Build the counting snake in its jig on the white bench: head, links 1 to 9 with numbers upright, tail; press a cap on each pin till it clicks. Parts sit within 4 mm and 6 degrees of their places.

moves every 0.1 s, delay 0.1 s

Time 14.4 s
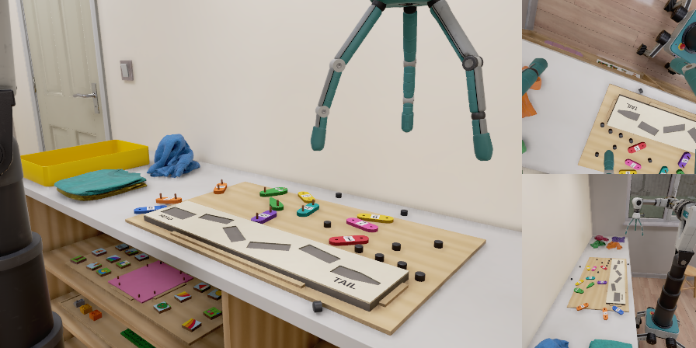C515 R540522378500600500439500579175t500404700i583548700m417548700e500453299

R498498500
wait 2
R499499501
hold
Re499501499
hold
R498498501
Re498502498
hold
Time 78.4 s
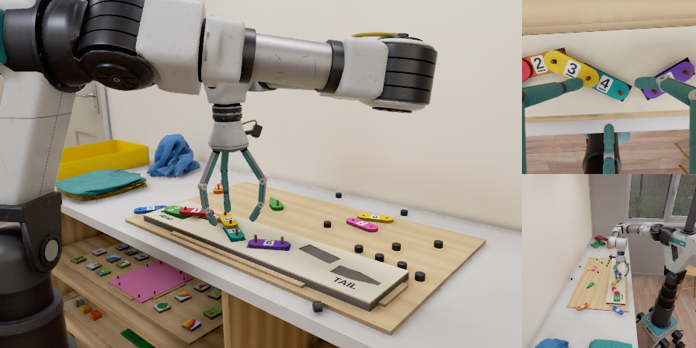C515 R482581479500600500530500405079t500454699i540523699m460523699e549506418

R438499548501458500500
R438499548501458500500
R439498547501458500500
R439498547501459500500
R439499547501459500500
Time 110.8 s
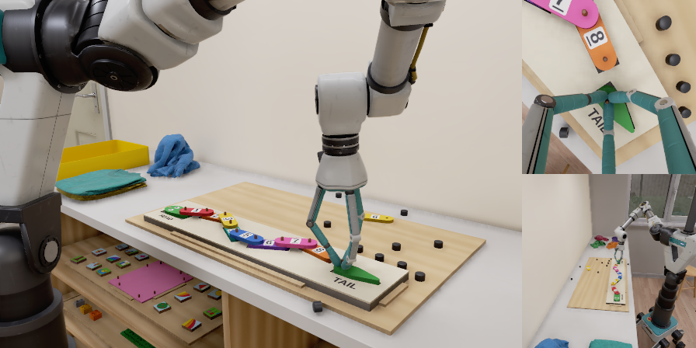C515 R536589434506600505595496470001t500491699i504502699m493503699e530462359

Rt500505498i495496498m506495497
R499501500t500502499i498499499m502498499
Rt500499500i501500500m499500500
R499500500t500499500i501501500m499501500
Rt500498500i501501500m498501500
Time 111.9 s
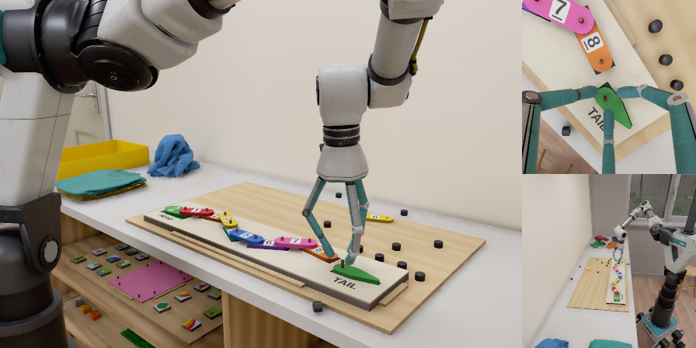C515 R537584436505600505594497466035t500474699i519511699m479511699e529461359

R521487554500536503500t500484500i515509500m486509500
R524494562500541503500t500484500i515509500m485509500
R526498566500543503500i511507500
R526498567501544503500
R526499567501545502500
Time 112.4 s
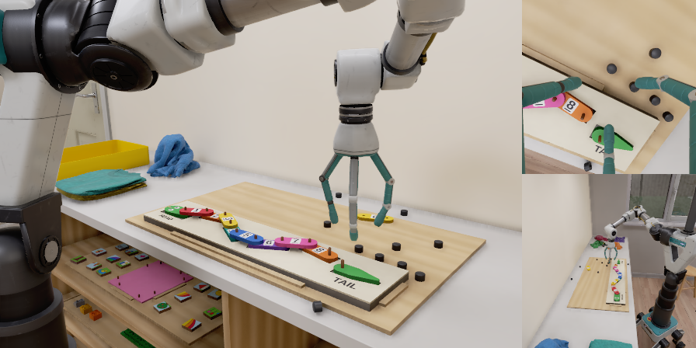C515 R547580458503600503566500425083t500451699i541524699m459524699e539470371

R526499567500545502500
R526499566500545502500
R526501566500545502500
R526504565500544501500
R524513562499542501500
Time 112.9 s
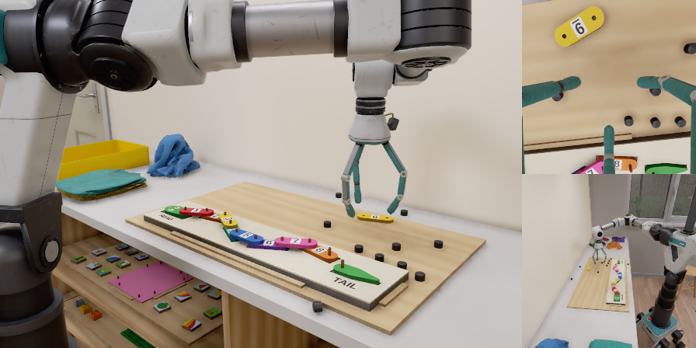C515 R558580484500600501510501400085t500451699i542525699m458524699e549489393

R522520558499539500500e498543561
R517523545499531500500
R512519532500522499500
R506511517500512499500
R502504507501506499500
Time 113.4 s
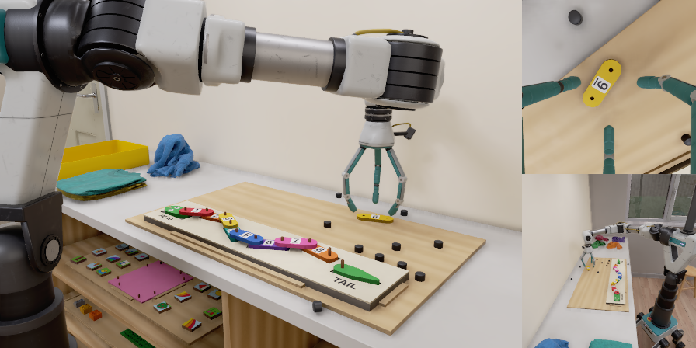C515 R567588504499600500465499406085t500451699i542525699m458524699e549505415

hold
hold
hold
hold
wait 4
R500510498t500506500i495497500m505497500
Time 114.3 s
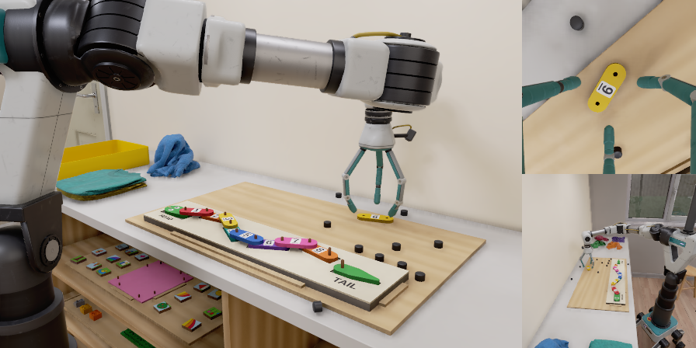C515 R567589505500600500462500408085t500451699i542525699m458524699e549506417

R501520498t500511500i490494500m510494500
R501522498t500512500i490494500m510494500
R500514499t500512500i490494500m510494500
Rt500512500i490494500m510494500
Rt500512500i490494500m510494500
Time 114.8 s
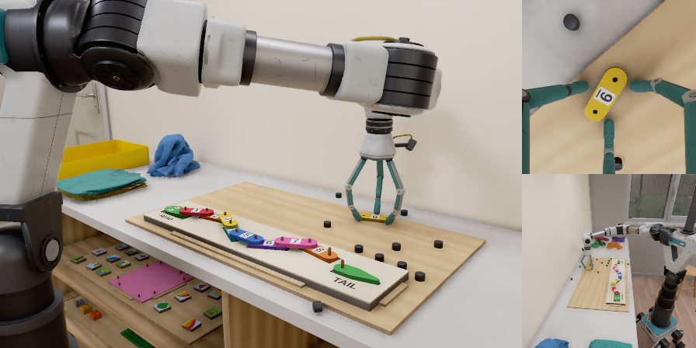C515 R568595504500600500462500408060t500464699i532519699m469518699e548508417

R498499500t500505500i490494500m504498500
R498499500500500500500t500499500i496497500m499500500
R498499500t500503499i498498499m504498499
R498497500t500505499
R498491499500499500500t500504499i497498499
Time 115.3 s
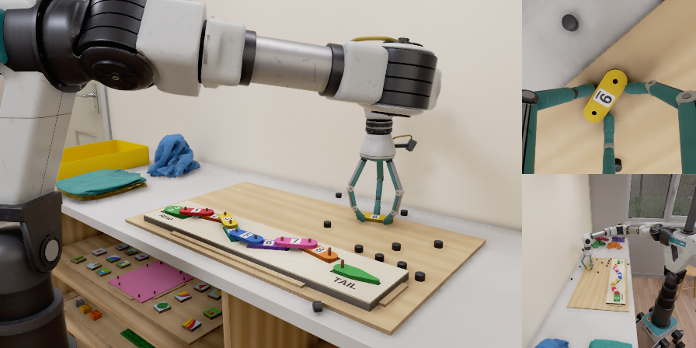C515 R568595504500600500462500408046t500472699i527516700m475514699e548508418

R497482496500496500500i496498499
R494468489500490500500m502497499
R490457480500482500500
R485454470500472500500
R481458462500463500500
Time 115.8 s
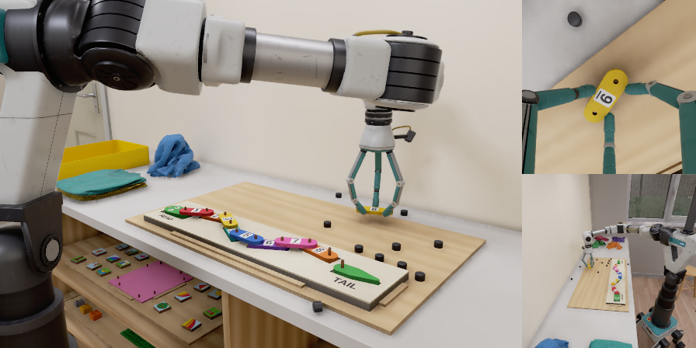C515 R567587502500600500470500405043t500473699i526516699m477514699e549505414

R478471457500457500500
R477483454500455500500
R477493453499454501500
R477497453499454501500
R477498453499454501500
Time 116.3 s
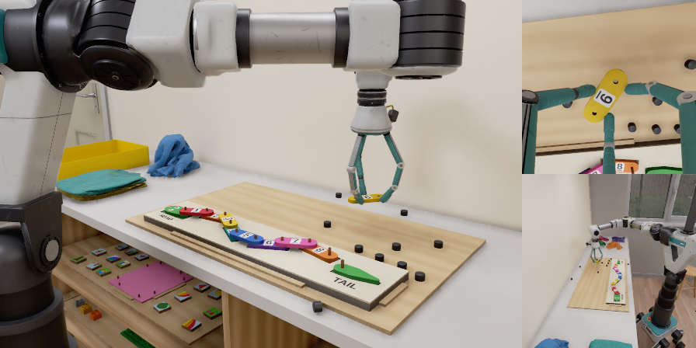C515 R559577486501600500525500403043t500473699i526516699m477514699e549492397

R477498453500454501500e490469460
R476498453500454501500t500503500i498497500e488470460
R476499453500454501500e487472462
R477499454500453500500e485473463
R477500453500453500500
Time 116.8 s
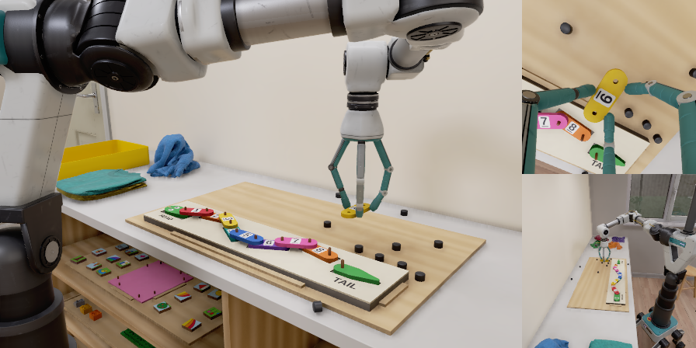C515 R549576468500600500578500437044t500473699i526515699m477514699e545480381

R477503453499453500500
R477506453499454501500
R478511456499456501500
R479514459499460501500
R483514468500468500500
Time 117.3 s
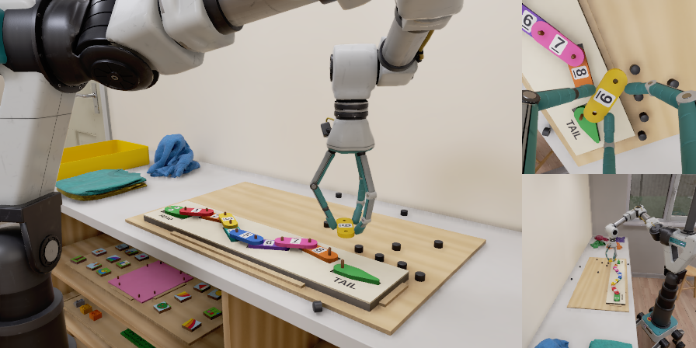C515 R540578450501600500600499496043t500473700i526515699m477514699e537469368

R488510477500477500500
R493506487500487500500
R496502493
hold
hold
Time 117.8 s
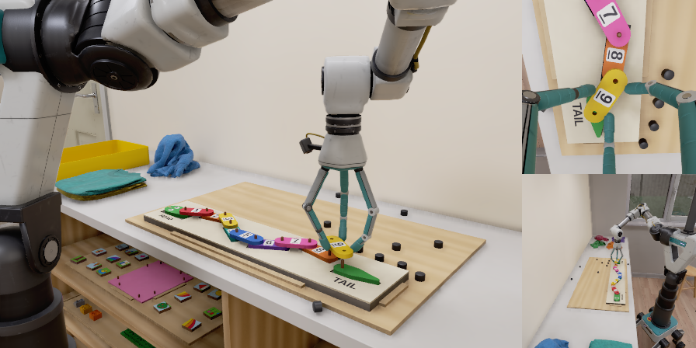C515 R536583441500600500596500527043t500473700i526515699m477514699e534465363

hold
hold
hold
hold
R499499501
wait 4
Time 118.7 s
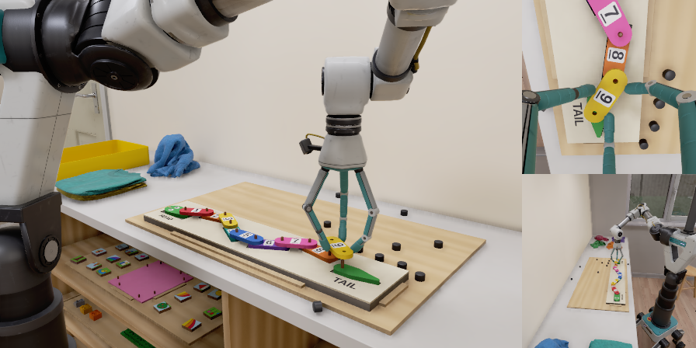C515 R536583441500600500596500527043t500473700i526515699m477514699e534465363

R497500501500498501500
R496501501500497501500
R496503501
R497504500
R498505500
R499507500e503507502
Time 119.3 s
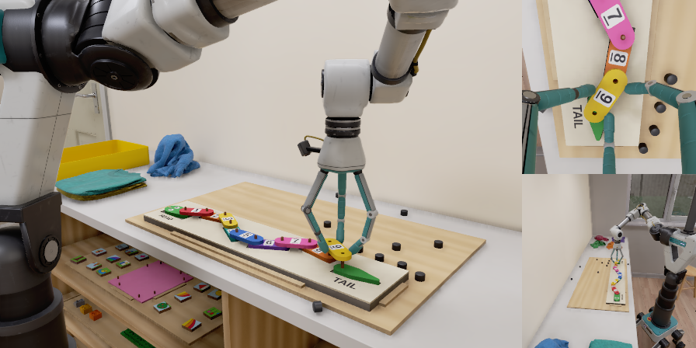C515 R535584441499600500596501529043t500473700i526515699m477514699e534466364

R499508500
R499509500
R499509500
R499508500m501498500
R499506500
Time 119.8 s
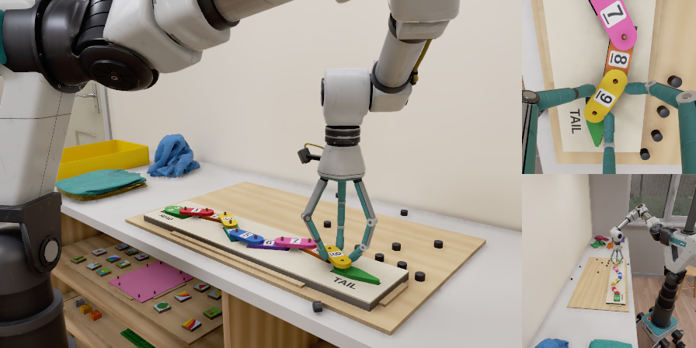C515 R535588441499600500596501530043t500473700i526515699m477514699e536468365

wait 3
Ri498499500
Rt500501500i499500500m500499500
Rt500499500i501500500m499500500
Rt500498500i502500500m499501500
Rt500498500i502501500m498501500
R499498500t500497500i503501500m497501500
R500491500t500494500i505503500m495503500
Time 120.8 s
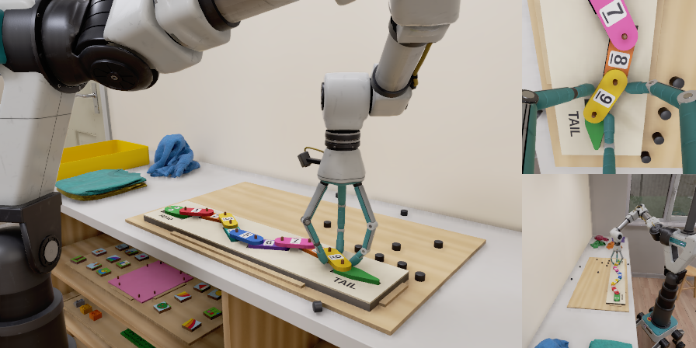C515 R535589441499600500596501530048t500471700i528516700m475515699e536468366

R504483502500501500500t500494500i503502500m495503500
R514476507500503500500i501501500
R527474514500506500500
R544480521500509500500
R557488528500511500500
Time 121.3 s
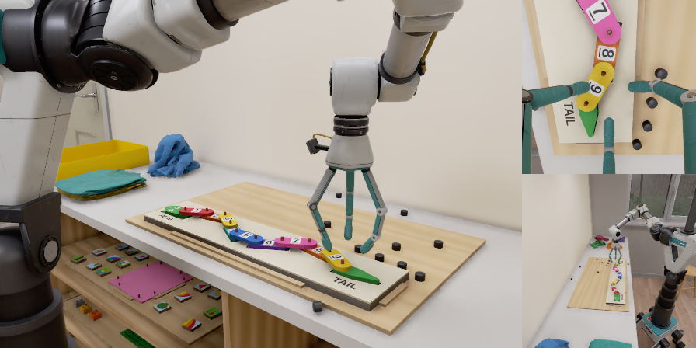C515 R541582444499600500597501526058t500465700i531518700m469518699e535467365

R566495532500513500500e518524526
R570498534500514499500e520529532
R571499534500514499500
R570501534500514499500
R567508532500514499500
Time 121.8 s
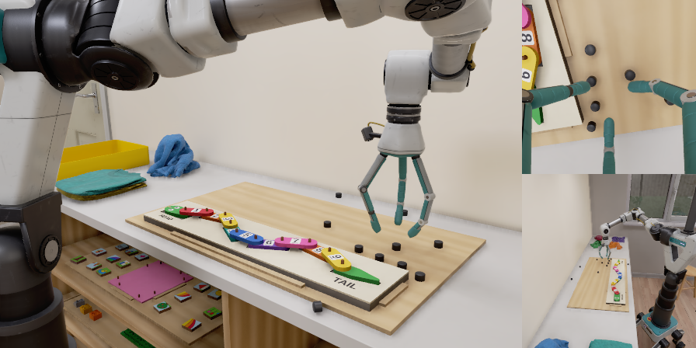C515 R568581456499600499600501508058t500464700i531518700m469518699e542476374

R561515530500513498500
R548519523501510498500
R534518516501507498500
R519512508
hold
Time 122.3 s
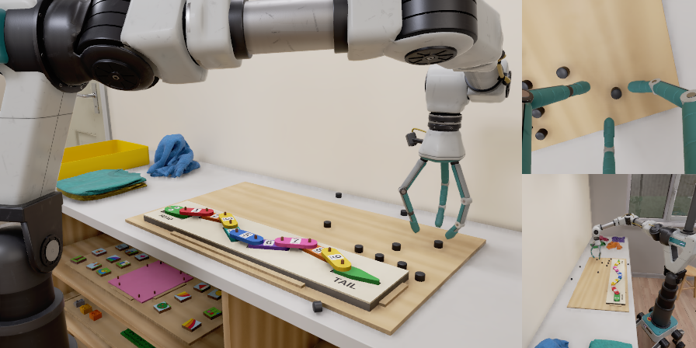C515 R589587465499600500600501493058t500464700i531518700m469518699e548487389

hold
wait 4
R498498499
hold
hold
R500508497t500506500i495497500m504497500
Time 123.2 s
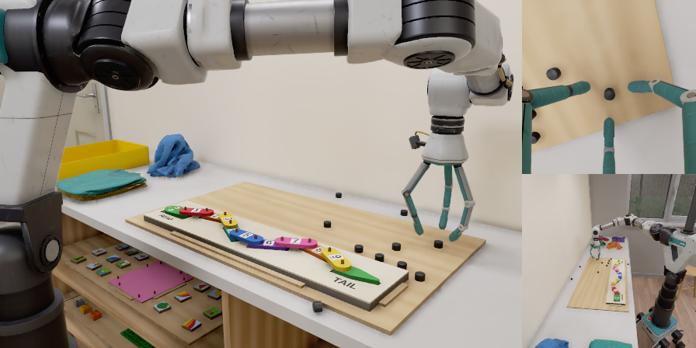C515 R591588466500600500600500493058t500464700i531518700m469518699e548489391

R501517496499501500500t500511500i490494500m509494500
R501519496t500512500i490494500m510494500
R500514498t500512500i490494500m510494500
Rt500512500i490494500m510495500
Rt500512500i490494500m510495500
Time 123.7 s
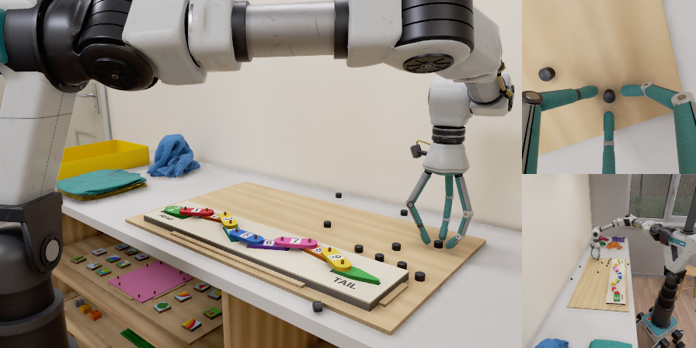C515 R591594465500600499600500492033t500478700i520512700m480511699e548490392

Rt500505500i496497500m509495500
R498497500i500499500m504498500
R497491500t500504498i496497498m501499499
R493482501t500507498i492496497m503498498
R482468504t500506498
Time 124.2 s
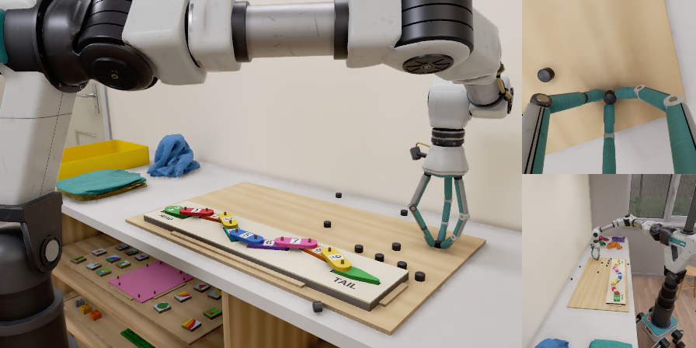C515 R591594465500600499600500492015t500487700i514508700m489507700e548490392

R468459509i493495498
R450458514t500504499i494495498m505497498
R436466519
R427478521
R422488522
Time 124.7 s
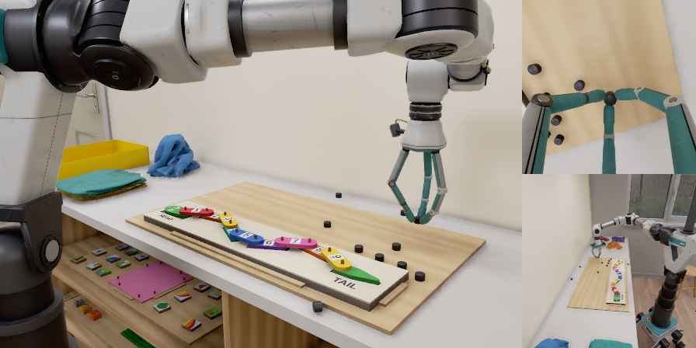C515 R578581470500600500600500492014t500488699i512508700m489507699e547486388

R421495523
R420498522
R421498523i495495498m504498499
R420499522
R421499523
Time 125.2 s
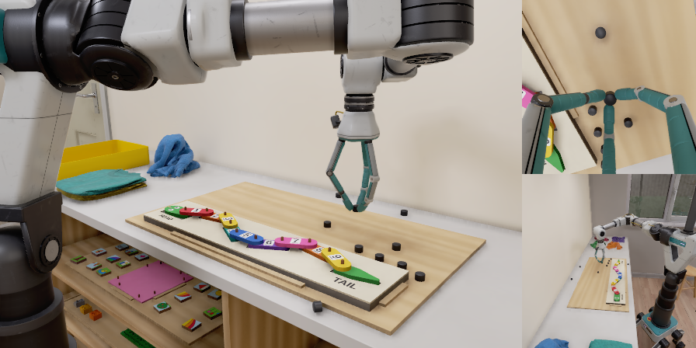C515 R548578480500600499600499492014t500488700i513508700m489507699e548488392

R421498523
R421498523
R421498522e499529547
R421499522500500501500
R421498522
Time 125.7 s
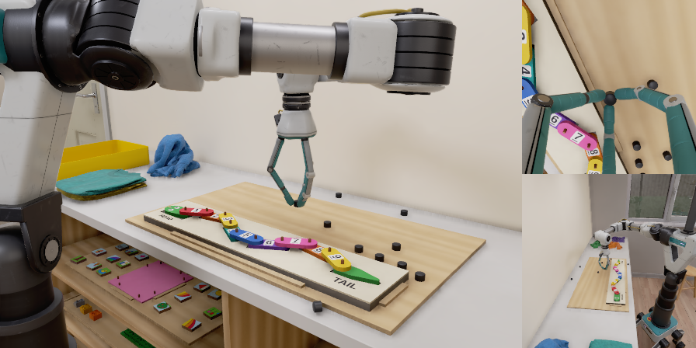C515 R517578490500600499600500492014t500488700i513508700m489507699e550500408

R421498523
R420499523
R420500523
R420501522
R422503522501500500500
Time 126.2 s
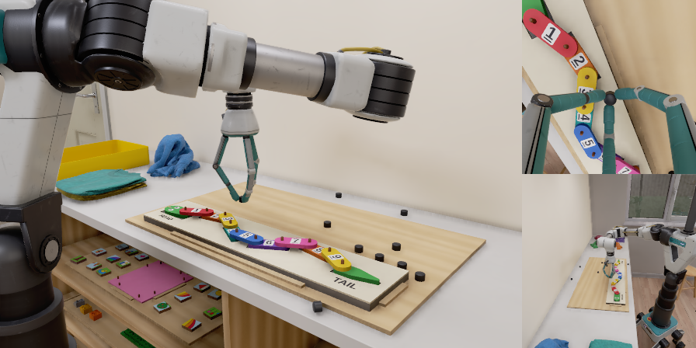C515 R486578500499600499600500492014t500488700i513508700m489507699e544513435

R425504521
R434506518e464517553
R447506515
R465505509
R480503504
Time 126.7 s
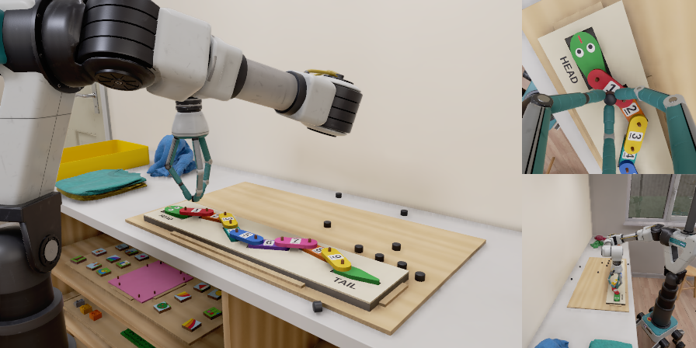C515 R458580509500600499600500492014t500488700i513508700m489507699e530522460

hold
R497500500
hold
hold
hold
R499502499500500499500
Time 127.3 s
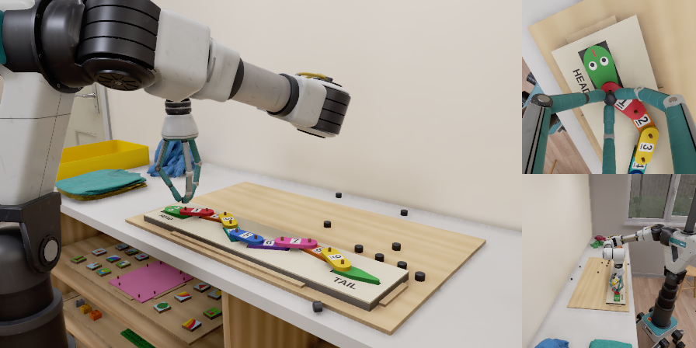C515 R454582511499600500600501492014t500488700i513508700m489507699e527523463

R499505499
R498508499
R498509499
R499509499i494495498m504499499
R499508499
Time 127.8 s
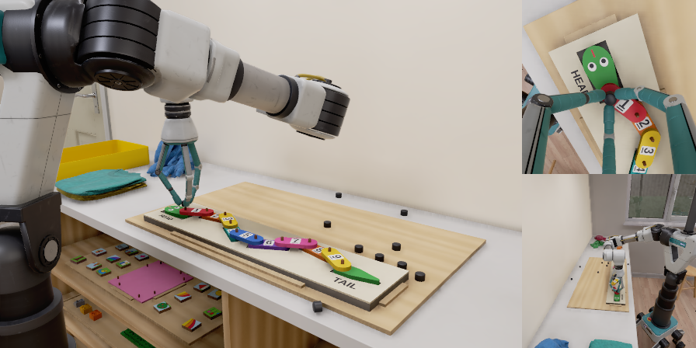C515 R453584511500600500600500492014t500488700i513508700m489507699e527524463

hold
R499502499
hold
hold
hold
hold
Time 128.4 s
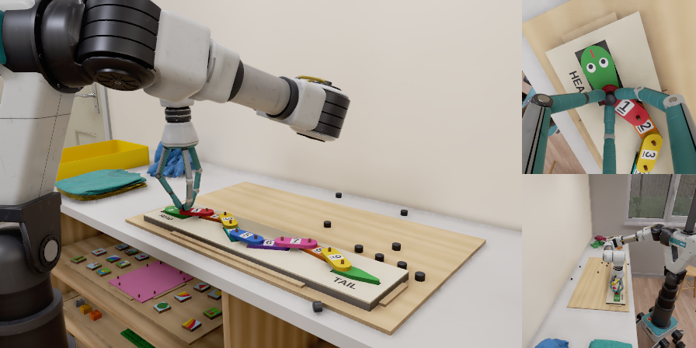C515 R454586510500600500600500492014t500488699i513508700m489507699e527525463

R499500499
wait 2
R499500499t500502499i497498499m502499499
Rt500501500i500500501m499500500
Rt500499500i501500500
R499499499t500498500i501501500m498501500
R499497499t500497500i502501499m498501500
R499494499t500497500i503501500m497502500
R501488499t500492500i506503500m494504500
R503485499i504502500m494503500
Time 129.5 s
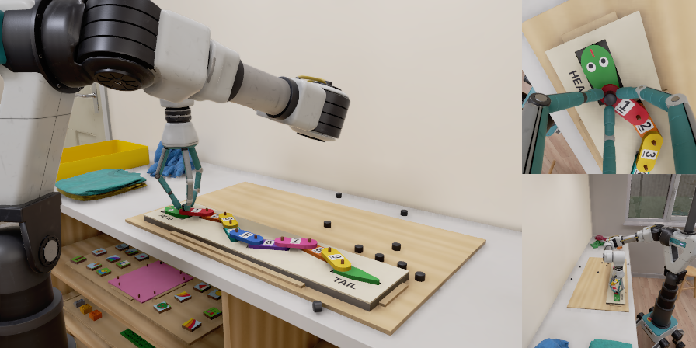C515 R454586510500600500600500492020t500485700i516509700m487509699e527525463

R510487499
R515492499
R516498499
R512503499
R506508499
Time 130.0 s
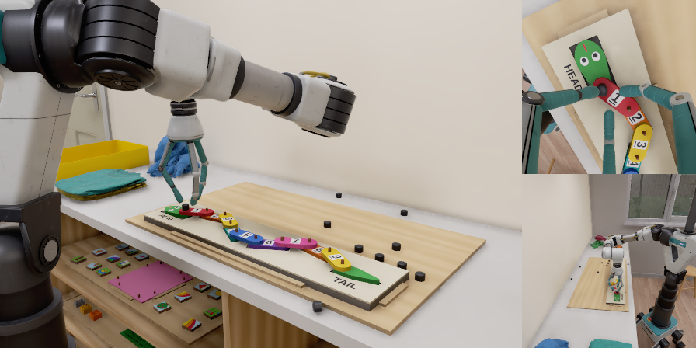C515 R458582510500600500600500492032t500478700i520511700m481512699e530523461

R502510499
R500511499
R501513499
R501513500t500499501
Rt500498502
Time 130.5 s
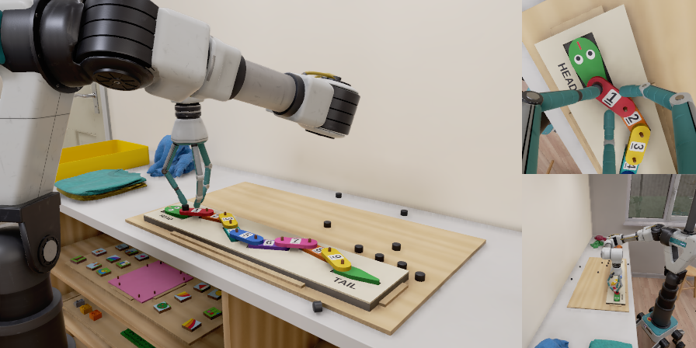C515 R459584510499600500600501492031t500479698i520511700m481512699e531523459

hold
Rt500496503
R502511499
hold
R502507499t500495504
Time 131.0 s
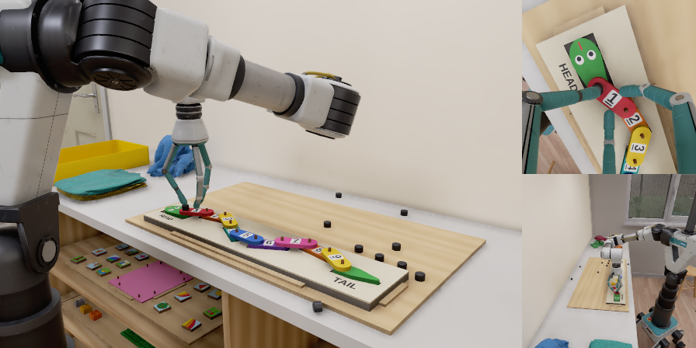C515 R459584510498600501600502492031t500480698i520511700m481512699e531523458

R502500499t500495504
R502490500t500495504
R502480500t500495503
R508475504500498498500t500497501
R517478509501495498500t500502498
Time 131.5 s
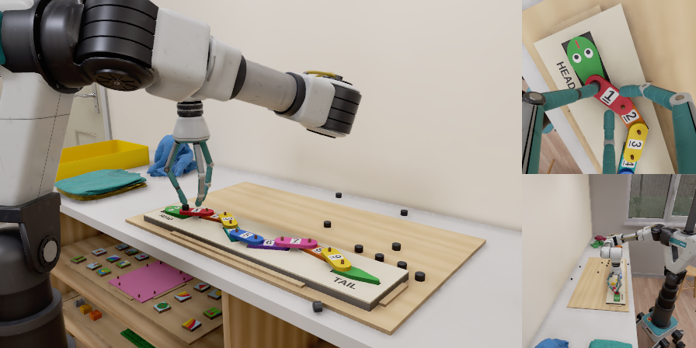C515 R460582510499600500600501492034t500474702i520511700m481512699e531522458

R532487516502491498500t500503498
R547494524502487497500t500503498
R557497529503485497500
R563498532503483497500
R565499533503483497500
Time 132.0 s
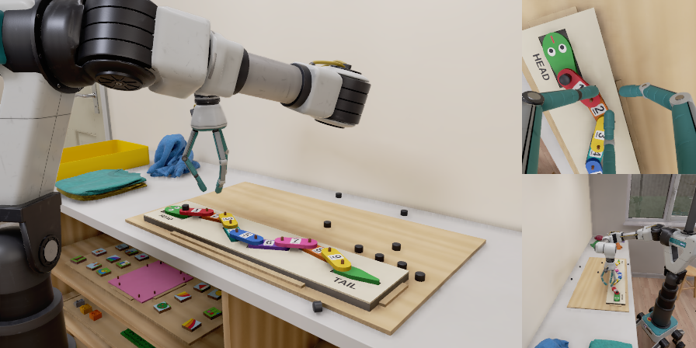C515 R474577517502600502600498504032t500477700i520511700m481512699e535517455

R566499534503483496500
R566499534502483496500
R565499534502482495500
R565499533502482495500
R565499533503482495500
